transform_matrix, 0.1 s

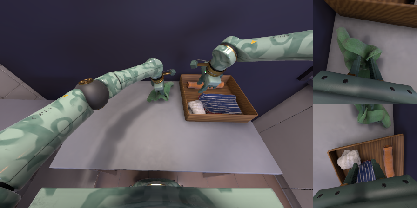R 553 -226 967, 25 5 -97, 97 0 25, 39. L 637 -39 858, 22 -25 -94, -97 1 -23, 25. Base. Head 0 52. Camera 154 0 1336, 61 0 -79, 0 -100 0
right matrix: -0.012 0.968 0.252 0.553 0.999 -0.001 0.052 -0.226 0.051 0.253 -0.966 0.967; gripper: 0.039
left matrix: -0.065 -0.974 0.217 0.637 -0.969 0.010 -0.246 -0.039 0.237 -0.226 -0.945 0.858; gripper: 0.025
base: 0.000 0.000 0.000
head: 0.000 0.908

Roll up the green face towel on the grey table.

right matrix: -0.012 0.968 0.252 0.553 0.999 -0.001 0.052 -0.226 0.051 0.253 -0.966 0.968
left matrix: -0.049 -0.982 0.185 0.625 -0.977 0.009 -0.211 -0.020 0.205 -0.191 -0.960 0.882; gripper: 0.030
head: 0.002 0.907
